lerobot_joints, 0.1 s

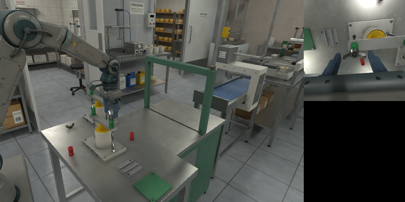R joints -20 24 -3 98 2 59 7, 539 154 242, -1 0 -100, -16 99 0, 63. Torso joints 534. Base. Camera 196 -613 663, 55 73 -40, 81 -59 4
{"j1.pos": -19.9, "j2.pos": 23.7, "j3.pos": -2.9, "j4.pos": 98.1, "j5.pos": 1.7, "j6.pos": 58.7, "j7.pos": 7.3, "grip.pos": 57, "t1.pos": 534.4, "forward.pos": 0.0, "left.pos": 0.0, "turn_left.pos": 0.0}

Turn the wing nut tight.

{"j1.pos": -19.7, "j2.pos": 24.6, "j3.pos": -2.9, "j4.pos": 96.6, "j5.pos": 1.7, "j6.pos": 59.2, "j7.pos": 7.1, "grip.pos": 57, "t1.pos": 534.4, "forward.pos": 0.0, "left.pos": 0.0, "turn_left.pos": 0.0}
